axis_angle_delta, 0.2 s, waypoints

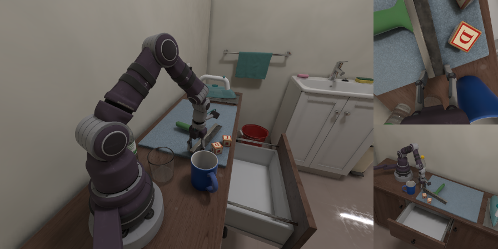R 250 116 42, 0 11 -99, 56 -82 -9, 37. Camera 38 -259 410, 36 77 -52, 91 -42 0

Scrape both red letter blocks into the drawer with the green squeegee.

position: 0.2 -0.8 0.3; rotation: 0.53 0.37 -0.76 4.0; gripper: 0.0
